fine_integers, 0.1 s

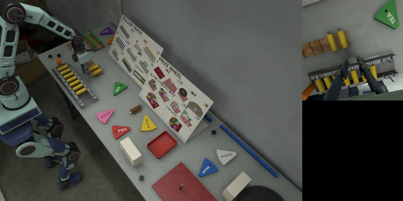R 444 22 81, 0 0 -100, 0 -100 0, 30. Base. Camera 98 -1052 1223, 38 46 -80, 78 -62 1
44374,2222,8146,31383,-57,-26,3031,0,0,0

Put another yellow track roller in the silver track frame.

49115,6123,8046,31452,80,59,3030,3,-3,0
